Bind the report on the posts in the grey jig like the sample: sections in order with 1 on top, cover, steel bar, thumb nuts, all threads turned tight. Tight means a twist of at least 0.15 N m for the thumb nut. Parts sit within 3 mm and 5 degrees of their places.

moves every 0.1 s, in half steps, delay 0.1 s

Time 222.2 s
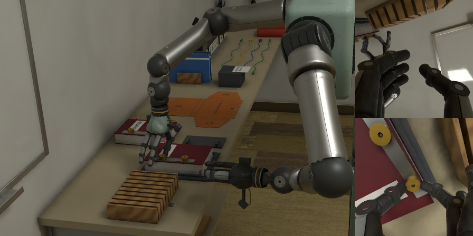C523 R475722710497600495437494423020t500480644i523583643m500517646r477578645e530619754 L510704639411506545456466417015t500518644i523485646m500485646r477485646e578663543

R504498499500478500500
R502498501500444500500e495480488
R502498501499406502500t500501500i500519487m500496499r500524485
R502498501499392502500t500510498i500515490m500483494r500520488
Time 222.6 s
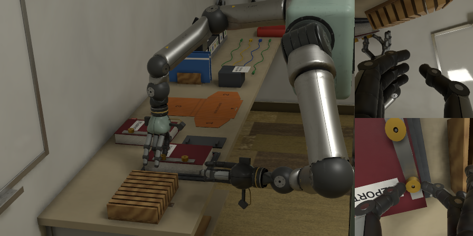C523 R475722709499600495465495407022t500479643i523583643m500518645r477578645e529617753 L510704639411506545456466417015t500518644i523485646m500485646r477485646e578663543

R502498501501398502500t500519493i500506496m500470486r500511494
R501498502501436502500t500526488m500462477r500497502
R505500504500476500500t500526487i500493505m500462475r500493505
R507498504500500500500t500527486i500493504m500461475r500494504
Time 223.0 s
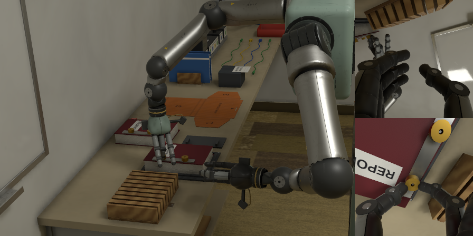C523 R475722709501600495524495403015t500482643i523593637m500514644r477593637e527612749 L510704639411506545456466417015t500518644i523485646m500485646r477485646e578663543

R505498504500512500500i500493504r500494504
R507498504500528500500i500493504r500494503
R507498504500540500500i500493504r500495503e500506506
R507498504499546498500i500493504r500496502
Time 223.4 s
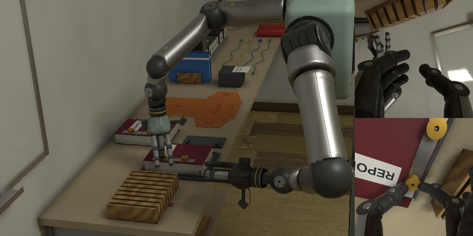C523 R474722709500600495510495401013t500482643i523585641m500513644r477586642e528613750 L510704639411506545456466417015t500518644i523485646m500485646r477485646e578663543

R510498503499548498500i500494503r500495502
R510498503501550498500
R510498501501548498500
R510498501500538500500i500498501r500497501
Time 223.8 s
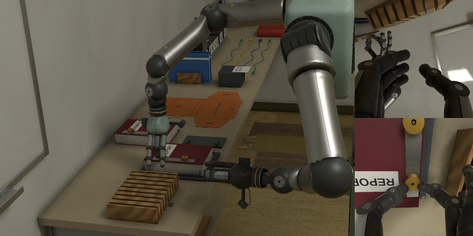C523 R474722710499600495477495403013t500483643i523579645m500513644r477580644e528615752 L510704639411506545456466417015t500518644i523485646m500485646r477485646e578663543

R511498499498526499500
R511498499499518498500
R511498499501518498500
R511498497500518500500
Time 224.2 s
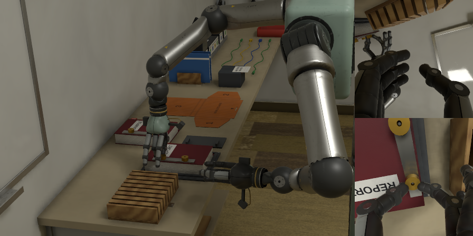C523 R474722710498600495461494408013t500483643i523578645m500513644r477578645e529617753 L510704639411506545456466417015t500518644i523485646m500485646r477485646e578663543

R511498497500518500500
R511498497499518498500
R509498496499518498500
R509498496498518499500
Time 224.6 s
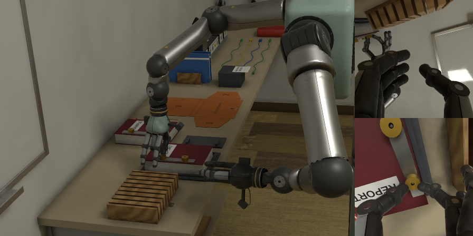C523 R474722710497600495450495413013t500483643i523577645m500513644r477578645e529618753 L510704639411506545456466417015t500518644i523485646m500485646r477485646e578663543

R509498496500518500500
R510498495501518498500
R510498495499518498500
R510498495498518499500
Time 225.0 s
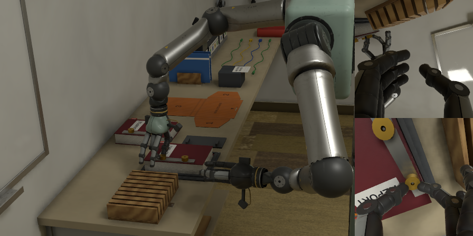C523 R474722710497600496441495420013t500483643i523577645m500513644r477578645e530619754 L510704639411506545456466417015t500518644i523485646m500485646r477485646e578663543

R510498495500518500500
R510498495500518500500
R510498495499518498500
R510498493499518498500e499500496
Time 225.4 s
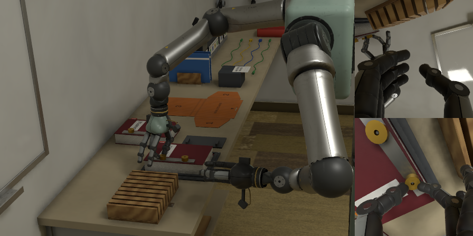C523 R474722711496600496432495427013t500483643i523577645m500513644r477578645e530620754 L510704639411506545456466417015t500518644i523485646m500485646r477485646e578663543

R510498493498518499500t500520491m500470484
R509498492498510499500t500507498m500489496
R509498492498502499500t500499500m500500501
R509498492500496500500m500500499
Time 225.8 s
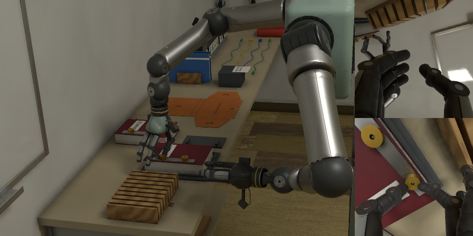C523 R474722711496600496426495432014t500482643i523577645m500514645r477578645e530619754 L510704640411506545456466417015t500518644i523485646m500485646r477485646e578663543

R508500494500496500500t500500499m500500499
R507500496498496499500t500500499m500500499
R505500497498492499500t500500499i500502499m500501500r500502499
R503498497500478500500
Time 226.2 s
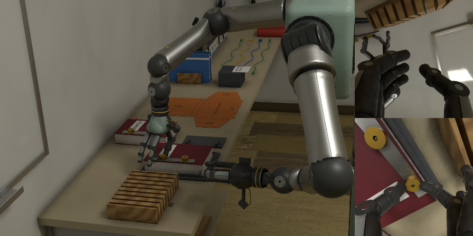C523 R475722710496600496430494429020t500479643i523577645m500516645r477578645e530619754 L510704639411506545456466417015t500518644i523485646m500485646r477485646e578663543

R502498499500460500500
R502498499500428500500t500501500
R502498501499400502500m500499499
R502498501499388502500e490468478
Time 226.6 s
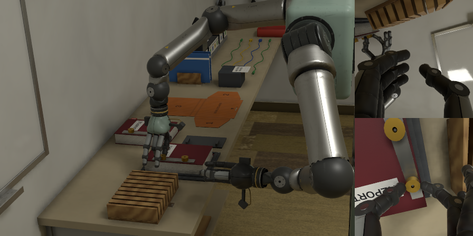C523 R475722709499600495465495406021t500478643i523579645m500517645r477580644e529617753 L510704639411506545456466417015t500518644i523485646m500485646r477485646e578663543

R501498502501396502500t500502500
R502498501499436502500
R503498503500478500500m500498500
R503498503500496500500
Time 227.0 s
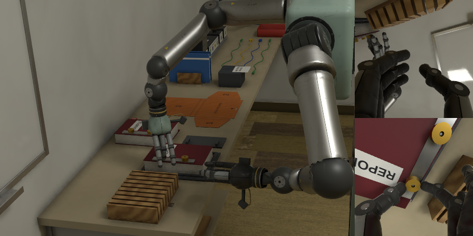C523 R475722709501600494524494403021t500479643i523579645m500518645r477580644e527612749 L510704639411506545456466417015t500518644i523485646m500485646r477485646e578663543

hold
Rm500497499
Rm500496499
Rt500501499
Rt500505499i500521487m500489497r500520488
Rt500511497i500515492m500481493r500514493
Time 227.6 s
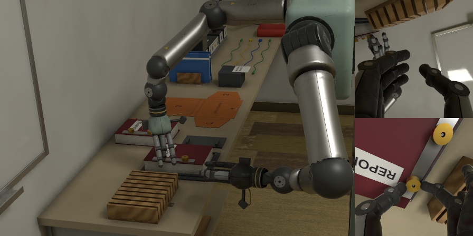C523 R475722709501600495525494403020t500480643i523579644m500518645r477580644e527612749 L510704639411506545456466417015t500518644i523485646m500485646r477485646e578663543

Rt500511497i500505497r500504498
Rt500514495i500497502m500477490r500495503
R503498503500512500500t500516493m500473487r500495503
R505498504500530500500t500519492i500495503m500469484r500494503
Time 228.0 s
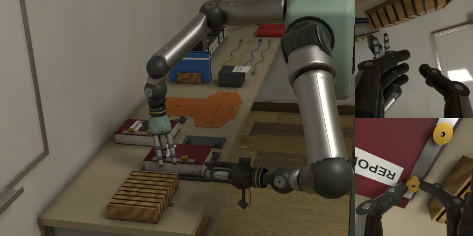C523 R475722709501600495524494403017t500482643i523590639m500516645r477589640e527612749 L510704639411506545456466417015t500518644i523485646m500485646r477485646e578663543

R505498504500544500500t500522490m500466481r500494504
R506498502500550500500t500525487m500463477r500493504
R508498502501550498500t500526487i500496502m500463476r500494503
R510498501499550498500i500496502r500498501e501510504
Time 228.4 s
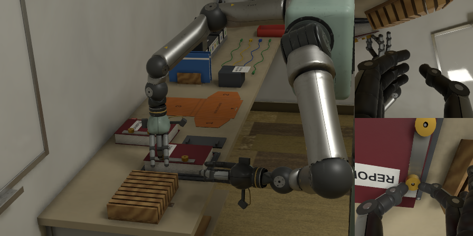C523 R474722710499600495492495400014t500482643i523585642m500514645r477583643e528614751 L510704639411506545456466417015t500518644i523485646m500485646r477485646e578663543

R511498499498542499500t500525487r500498501
R511498499500530500500i500496502r500498501
R511498499501522498500
R511498497499518498500
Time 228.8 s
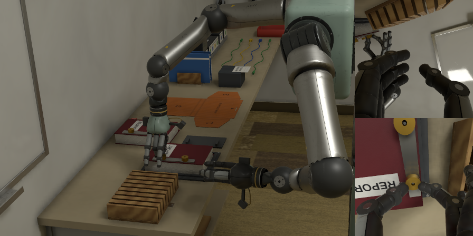C523 R474722710498600495466495406014t500483643i523581644m500514645r477580645e529616753 L510704639411506545456466417015t500518644i523485646m500485646r477485646e578663543

R509498496498518499500
R509498496500518500500
R511498497500518500500
R509498496499518498500
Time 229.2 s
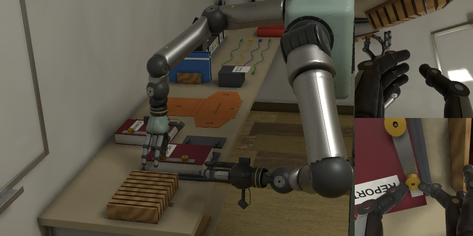C523 R474722710497600495455495411014t500483643i523580644m500514645r477579645e529617753 L510704639411506545456466417015t500518644i523485646m500485646r477485646e578663543

R510498495499518498500
R510498495500518500500
R510498495500518500500
R510498495499518498500
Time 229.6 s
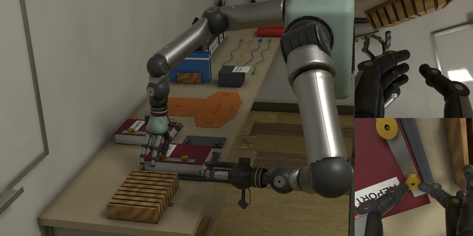C523 R474722710496600496444495417014t500483643i523580644m500514645r477579645e530618754 L510704639411506545456466417015t500518644i523485646m500485646r477485646e578663543

R510498495499516498500
R510498495498516499500
R510498495498518499500
R510498495500518500500
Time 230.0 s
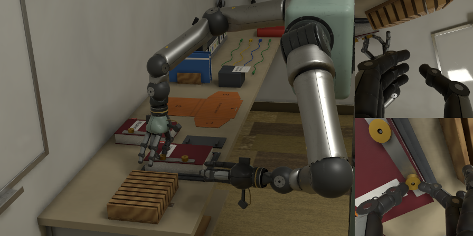C523 R474722710496600496436495423014t500483643i523580644m500514645r477579645e530619754 L510704639411506545456466417015t500518644i523485646m500485646r477485646e578663543

R509498492500518500500
R509498492499518498500
Rt500513494m500479490
R509498492498496499500t500501500m500499500
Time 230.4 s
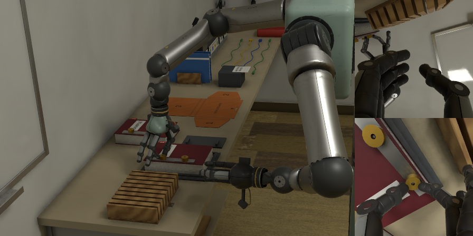C523 R475722711496600497427495432014t500483643i523580644m500514645r477579645e530620754 L510704639411506545456466417015t500518644i523485646m500485646r477485646e578663543

R509498492500486500500t500499500m500501500
R508498494500484500500
R506498493498486499500t500500499
R504498495498486499500t500500499m500499499
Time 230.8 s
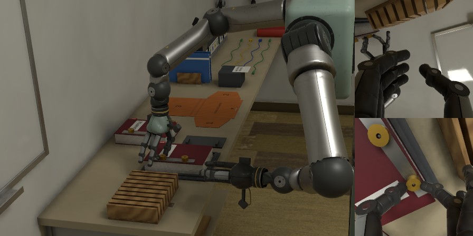C523 R475721710497600496433495426019t500480643i523580644m500517645r477579645e530620754 L510704639411506545456466417015t500518644i523485646m500485646r477485646e578663543

R503500497500484500500
R502500499499484502500
R502498499499462502500e495484494
R502498499499422502500
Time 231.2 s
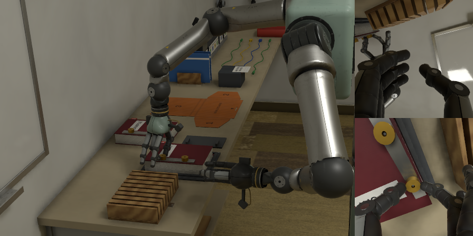C523 R475722710497600495444494417021t500479643i523580644m500517645r477579645e530619754 L510704639411506545456466417015t500518644i523485646m500485646r477485646e578663543

R502498499499396502500t500504499i500520487m500490497r500522486
R502498501499392502500t500513496i500515491m500477491r500517490
R501498502500416500500t500523491i500507496m500466482r500508495
R501498502502456501500t500526488i500496503m500463478r500498501
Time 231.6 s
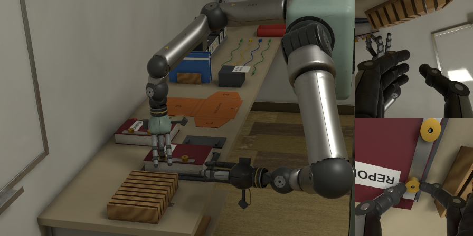C523 R475722709500600494513494401018t500480643i523594636m500515645r477594636e528614751 L510704639411506545456466417015t500518644i523485646m500485646r477485646e578663543

R505498504500488500500t500524489i500493504m500466480r500494504e496490493
R507498504500506500500t500526488i500494504m500463477r500493504
R507498504500520500500t500526487m500462476r500493504
R507498504500536500500i500495503m500461475r500494504
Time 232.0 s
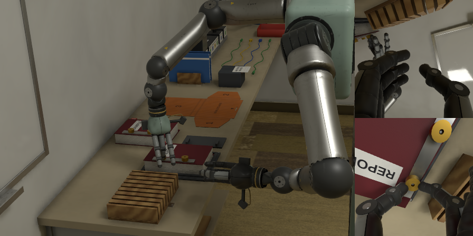C523 R475722709501600495521495402014t500482643i523587641m500514644r477587640e527611749 L510704639411506545456466417015t500518644i523485646m500485646r477485646e578663543

R508498502501546498500i500497502r500494503
R510498503501548498500
R512498503501548498500t500526487i500499501r500498501
R512498501499550498500i500499500r500498501
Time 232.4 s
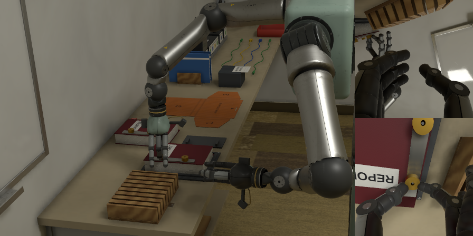C523 R474722709499600495490495401013t500482643i523584643m500513644r477580644e528614751 L510704639411506545456466417015t500518644i523485646m500485646r477485646e578663543

R512498501498544499500i500501499r500497501
R513498500500532500500r500498501
R513498500501522498500i500499500r500498500
R513498498501518498500
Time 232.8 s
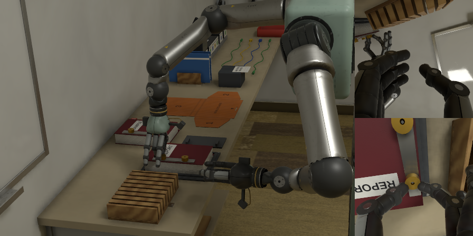C523 R474722710497600495465494407012t500483643i523584642m500513644r477578645e529616753 L510704639411506545456466417015t500518644i523485646m500485646r477485646e578663543

R518498495499518498500t500523488i500497502m500465476r500499500
R521500494499518498500t500521489i500496502m500467477
R521500494499524496500t500519490m500469479
R519500491499536496500i500499500m500470480
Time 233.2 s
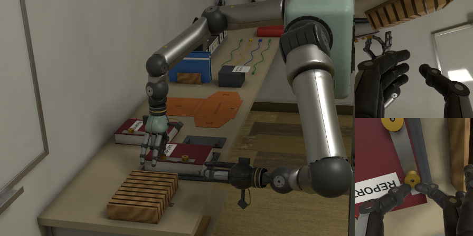C523 R473721711496600495453494412004t500487642i523581644m500509643r477578645e529617754 L510704640411506545456466417015t500518644i523485646m500485646r477485646e578663543

R519500491499544498500t500517491i500499500m500471481e500512500
R520500489499548498500t500516492i500499500m500472483e502510501
R522500488499536498500t500508497i500499500m500486493
Rt500498501m500504502
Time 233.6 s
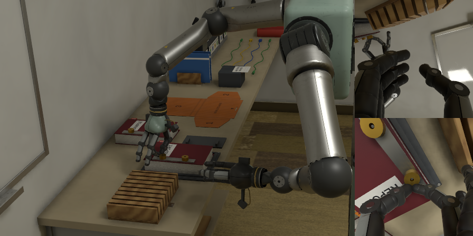C523 R473721712495600497430494428000t500489641i523579645m500504641r477578645e530619755 L510704640411506545456466417015t500518644i523485646m500485646r477485646e578663543

R520500483499500498500t500497501i500501500m500505502
R518500482499494498500t500496501m500504501
R518500482497492497500
R516500482497494497500t500497500m500503500
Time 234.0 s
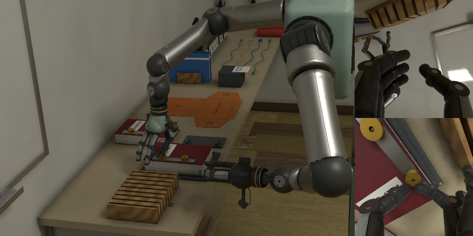C523 R474721712495600497428495431005t500487642i523579645m500509643r477577645e530619755 L510704640411506545456466417015t500518644i523485646m500485646r477485646e578663543

R516500482499484498500t500495500m500505500
R516500482498468499500t500495500m500506501
R516500482498440499500t500497500m500506501
R516498480498408499500t500499500m500507502
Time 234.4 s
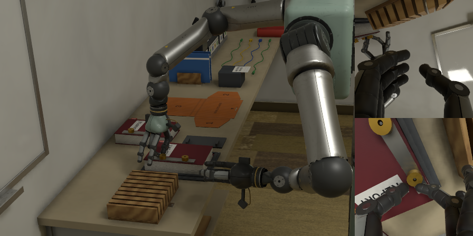C523 R473721712496600496441495420010t500482642i523579645m500510642r477577645e530618755 L510704640411506545456466417015t500518644i523485646m500485646r477485646e578663543

R518500480499390498500t500498503i500523484m500506505r500525484e489472474
R521500479499388498500t500499503m500505505
R525500484501410498500m500506505
R528504491501454498500t500502501i500509493
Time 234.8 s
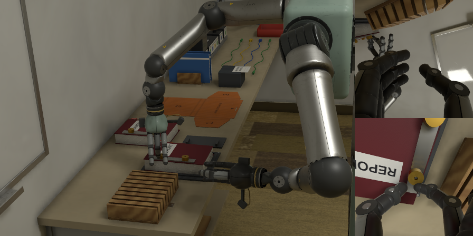C523 R472721710499600494512495401009t500480644i523597633m500507644r477598633e528612750 L510704639411506545456466417015t500518644i523485646m500485646r477485646e578663543

R527504500499488496500t500504500m500508503
R525504501499504496500t500504499i500501500m500501501r500501500
R527504502499518496500t500509497i500495504m500494498r500496504
R527504500499534496500t500504500i500500501m500508503r500501500
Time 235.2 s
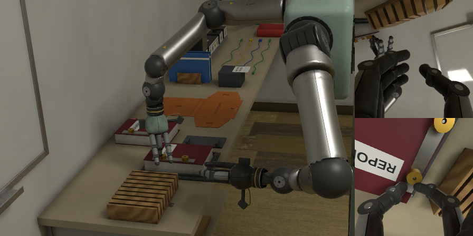C523 R472721709499600494520495402008t500480645i523603629m500506644r477603629e527611749 L510704639411506545456466417015t500518644i523485646m500485646r477485646e578663543

R527504502501544496500t500505499m500510503
R527504502500546494500t500504500m500512504
R522504502499548496500t500503500m500509503
R515504500499548498500
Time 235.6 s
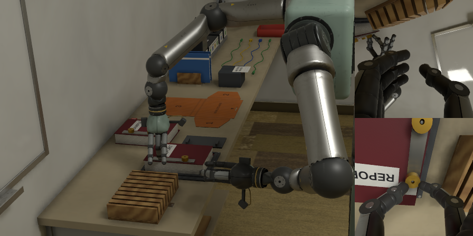C523 R474721710499600495489494401017t500482645i523602630m500517648r477601630e528614752 L510704639411506545456466417015t500518644i523485646m500485646r477485646e578663543

R507502498499548498500t500505499
R502500499501548498500t500506498m500498499e501510498
R503500497501548498500m500497499
R503500497500548500500m500496498
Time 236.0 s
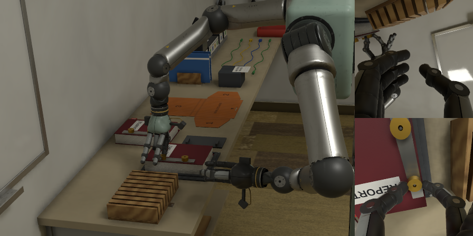C523 R475721710498600496456495410019t500483646i523602629m500520648r477601630e529617753 L510704639411506545456466417015t500518644i523485646m500485646r477485646e578663543

R504500495498550499500t500506498m500495498
R506498495498548499500m500494498
R506498495498534499500t500502498m500499499
R504500493500508500500t500497498m500503499
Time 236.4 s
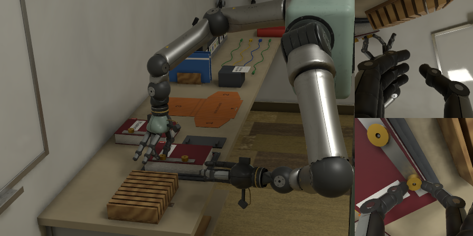C523 R475721711496600496429495430017t500483646i523602629m500518647r477601630e530620754 L510704640411506545456466417015t500518644i523485646m500485646r477485646e578663543

R504498493500484500500t500495498m500505499
R506498493500466500500t500495498m500505499
R503498497499442502500m500503500e494482492
R502498501499410502500t500497499
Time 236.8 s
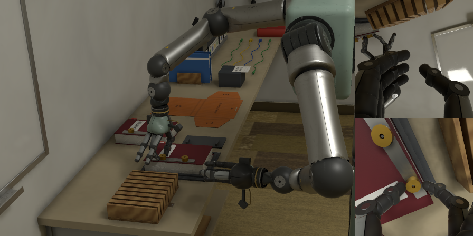C523 R475722709497600496442495419026t500478644i523602629m500522646r477601630e530620754 L510704639411506545456466417015t500518644i523485646m500485646r477485646e578663543

R501498502499392502500t500498500
R501500502499388502500t500499501
R501498502499414502500e491474481
R502498501500458500500t500500501m500499500
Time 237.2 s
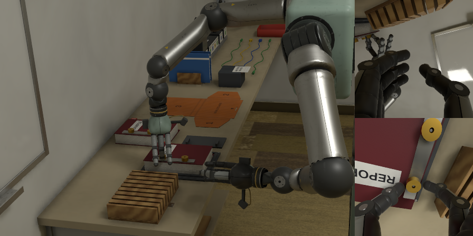C523 R475722709501600494514494401029t500476644i523602629m500523646r477601630e528614751 L510704639411506545456466417015t500518644i523485646m500485646r477485646e578663543

hold
R502498501500500500500
hold
Rt500502500m500498500
R504498501t500504500m500496500
hold
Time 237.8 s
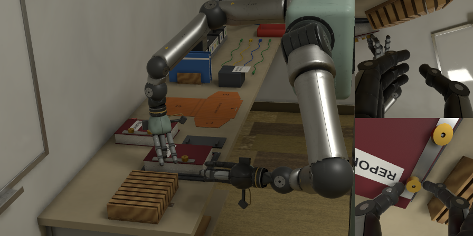C523 R475722709501600495524494403028t500476644i523602629m500522646r477601630e527612749 L510704639411506545456466417015t500518644i523485646m500485646r477485646e578663543

R503496503t500504501m500496501
Rt500504500m500496500
Rt500504500m500501500
Rt500501500m500498499
